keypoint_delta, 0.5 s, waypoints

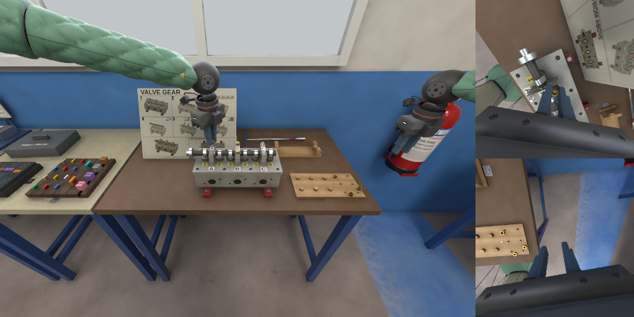R 559 379 506, 0 100 0, 99 0 14, 28. L -94 364 545, 0 100 0, 60 0 80, 12. Base. Head 0 39. Camera 531, 0 64 77, 100 0 0

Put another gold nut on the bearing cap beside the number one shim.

R500500500 L502503501499501480499500518 B500500500
